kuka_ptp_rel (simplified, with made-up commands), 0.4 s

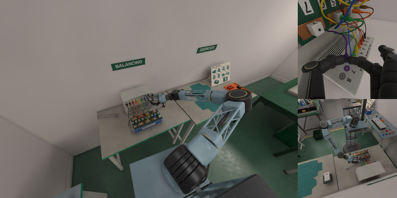R joints 74 78 62 107 0 34 -113, 700 -83 176, 35 82 -45, 3 47 88, 4, tips 0 -17 159, 30 95 176, 0 10 160, -30 94 176. Torso joints 602. Camera 17 176 956, 67 -23 -71, -33 -94 0

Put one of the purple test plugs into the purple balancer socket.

PTP_REL {A1 -1.31, A2 0.59, A3 0.23, A4 -1.49, A5 -0.42, A6 0.37, A7 -0.46}
GRIP(0.0)
SET_thumb({thumb_x 0.0, thumb_y -4.0, thumb_z 2.6})
SET_index({index_x 0.0, index_y -3.7, index_z 1.4})
SET_middle({middle_x 0.0, middle_y 6.3, middle_z 5.2})
SET_ring({ring_x 0.0, ring_y -3.0, ring_z 1.5})
